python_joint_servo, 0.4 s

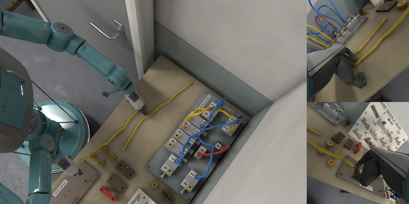R joints 78 44 -119 134 32 -103 149, 331 -241 77, 0 0 -100, 66 -75 0, 0, tips 17 38 107, 19 53 109, 7 45 62. L joints 53 9 -61 52 50 -42 -9, 579 33 1, 0 0 -100, -73 68 0, 28, tips 15 -17 109, 16 -77 109, 6 -43 73. Torso joints 361. Base. Camera 669 -319 1406, -1 26 -97, 100 -1 -1
right.servo_j([1.360, 0.766, -2.078, 2.332, 0.558, -1.803, 2.602])
right.gripper.move(0.000)
right.move_thumb(0.017, 0.038, 0.107)
right.move_index(0.019, 0.053, 0.109)
right.move_middle(0.007, 0.045, 0.062)
left.servo_j([0.923, 0.148, -1.058, 0.910, 0.877, -0.739, -0.152])
left.gripper.move(0.028)
left.move_thumb(0.015, -0.017, 0.109)
left.move_index(0.016, -0.077, 0.109)
left.move_middle(0.006, -0.043, 0.073)
torso.move(0.361)
base.move(0.000, 0.000, 0.000)

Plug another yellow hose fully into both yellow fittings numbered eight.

right.gripper.move(0.001)
right.move_thumb(0.022, 0.066, 0.083)
right.move_index(0.026, 0.027, 0.084)
right.move_middle(0.007, 0.045, 0.063)
left.servo_j([0.937, 0.110, -1.055, 0.834, 0.900, -0.717, -0.193])
left.gripper.move(0.020)
left.move_thumb(0.017, -0.022, 0.106)
left.move_index(0.017, -0.070, 0.108)
left.move_middle(0.006, -0.044, 0.074)
